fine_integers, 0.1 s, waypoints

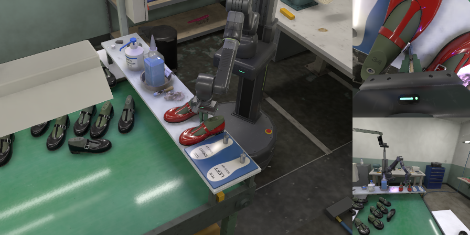R 638 98 28, -4 -1 -100, 19 -98 0, 9. Base. Camera 1737 716 1243, -59 -42 -69, -57 82 -1
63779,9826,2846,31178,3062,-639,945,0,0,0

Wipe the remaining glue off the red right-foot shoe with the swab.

63152,10686,2895,31228,3156,-560,0,-40,-47,1
